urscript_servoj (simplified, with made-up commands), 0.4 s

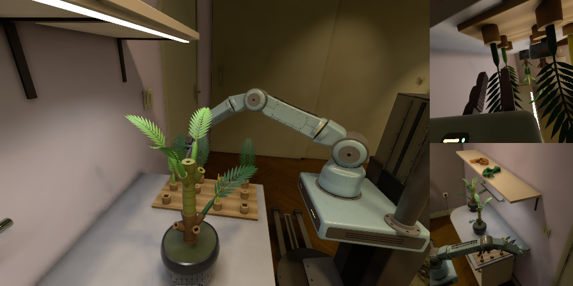R joints 25 65 14 62 22 85 -144, 718 -52 884, 14 83 -54, -98 18 3, 23. Torso joints 501. Base. Camera 470 763 1313, 13 -91 -38, -99 -15 3
servoj([0.4314, 1.1372, 0.2357, 1.0884, 0.3891, 1.4841, -2.5185])
rq_move(173)
set_torso([0.501])
set_base([0.000, 0.000, 0.0000])

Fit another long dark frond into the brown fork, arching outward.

servoj([0.4292, 1.1396, 0.2380, 1.0871, 0.3839, 1.4746, -2.5308])
set_base([0.000, 0.000, -0.0001])
